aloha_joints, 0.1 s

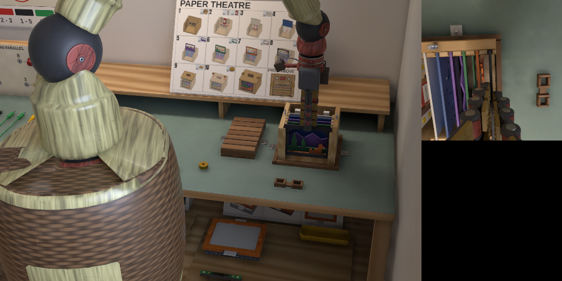R joints 53 39 34 73 0 34 53, 418 -508 928, -1 0 -100, -97 26 1, 2. Torso joints 399. Base. Camera -913 -274 1708, 85 2 -52, -1 -100 -5
[0.919, 0.688, 0.589, 1.267, -0.005, 0.598, 0.918, 0.01, 0.399, 0.000, 0.000, 0.000]

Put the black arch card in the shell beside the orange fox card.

[0.920, 0.703, 0.594, 1.260, -0.005, 0.583, 0.918, 0.00, 0.399, 0.000, 0.000, 0.000]
